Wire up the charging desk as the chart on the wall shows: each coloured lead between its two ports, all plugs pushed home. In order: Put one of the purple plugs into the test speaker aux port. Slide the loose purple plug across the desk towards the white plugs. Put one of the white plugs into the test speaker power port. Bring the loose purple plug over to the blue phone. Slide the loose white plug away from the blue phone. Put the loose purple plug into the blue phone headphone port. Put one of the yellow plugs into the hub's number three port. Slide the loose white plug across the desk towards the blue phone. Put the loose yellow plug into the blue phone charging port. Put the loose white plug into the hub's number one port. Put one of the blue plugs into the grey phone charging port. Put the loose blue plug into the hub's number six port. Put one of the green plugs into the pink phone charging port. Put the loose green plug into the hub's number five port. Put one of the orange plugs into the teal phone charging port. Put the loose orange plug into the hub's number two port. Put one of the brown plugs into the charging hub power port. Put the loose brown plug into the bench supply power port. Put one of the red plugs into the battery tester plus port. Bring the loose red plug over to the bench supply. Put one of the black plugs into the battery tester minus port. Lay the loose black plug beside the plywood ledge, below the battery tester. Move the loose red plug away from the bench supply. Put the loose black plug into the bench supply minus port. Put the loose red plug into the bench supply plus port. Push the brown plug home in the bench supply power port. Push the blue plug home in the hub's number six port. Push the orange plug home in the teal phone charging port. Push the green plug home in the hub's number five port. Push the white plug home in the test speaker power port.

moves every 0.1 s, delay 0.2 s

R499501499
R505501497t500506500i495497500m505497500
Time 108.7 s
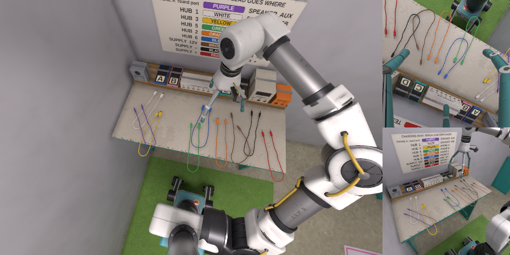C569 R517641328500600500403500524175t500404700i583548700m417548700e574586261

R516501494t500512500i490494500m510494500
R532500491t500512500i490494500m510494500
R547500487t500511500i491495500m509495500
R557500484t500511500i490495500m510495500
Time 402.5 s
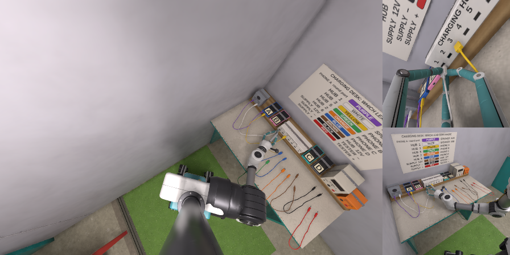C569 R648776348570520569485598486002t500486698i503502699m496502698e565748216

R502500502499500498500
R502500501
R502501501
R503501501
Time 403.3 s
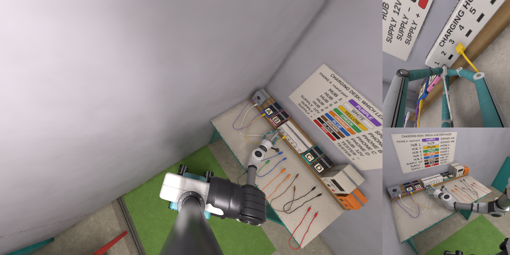C569 R650776349570520568488598484002t500486698i503502698m496502698e567748217

R508501504i466479479
R508501504t500525490
R509501504
R510500505
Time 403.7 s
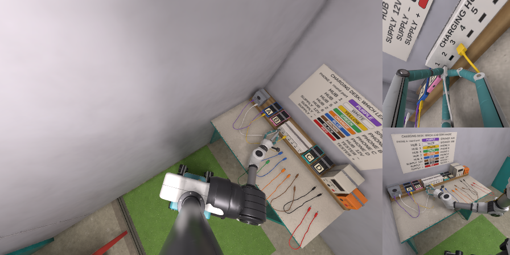C569 R652776350570520569488598484001t500488696i502503698m496503698e568748218

R511500505
hold
R508501503
hold
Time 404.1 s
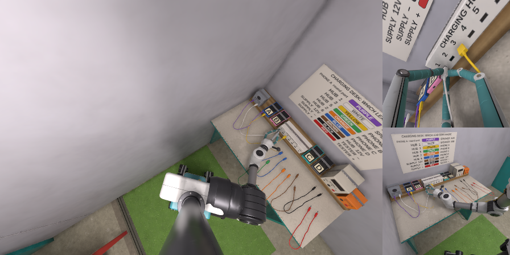C569 R653776351570520569488598484001t500488696i502503698m496503699e570748219

hold
R504501502t500523491i467479479m535480479
R501501500t500516495i477485487m524485487
R498501498t500503500i498497496m504497496
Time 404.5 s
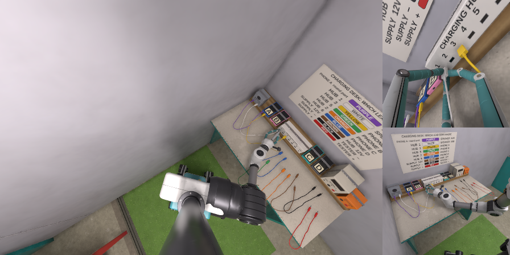C569 R654776351570520569488598484001t500488696i502503698m496503699e570748219

R494501496t500493503i513505500m489506500
R487501492t500492503i515507501m488506501
R480500488500501501500t500493503i516507502m489506502
R476495487498505504500t500497501i511505502m495503501
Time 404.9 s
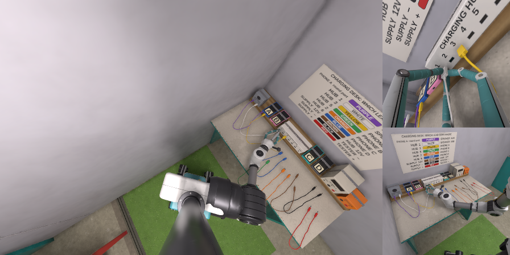C569 R652776349570520568488598484012t500484698i508506698m491506698e568748217

R477490489496509507500t500501500
R480485492493512510500t500501499i502501500
R484483494492512512500i497499500
R487480496491513513500i495498500
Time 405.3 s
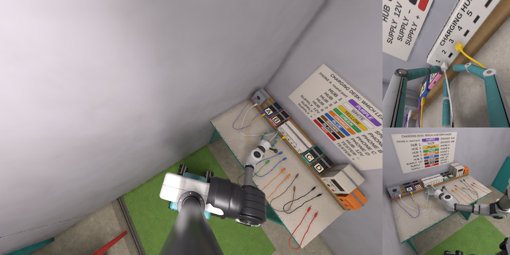C569 R645774345573525563482597483031t500480700i522512700m483510699e560749216

R490478495491512513500t500502500i497499500m502499500
R495478483491509513500t500501500i498499499
R499479468492506513500t500507498i491495497m509494497
R503483453492503514500t500501500i498499500m500499500e512494480
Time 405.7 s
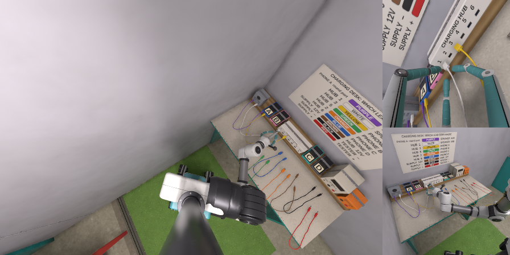C569 R642768342576541550465591477026t500481699i518510700m484510699e560750222

R504486445492502515500t500504499i495497498m505497498e514492474
R505490442491502515500t500497501i503502501m496503501e516490471
R505493441491502515500i502501501m497502501e517488470
R505497441490502515500t500497501e517486470
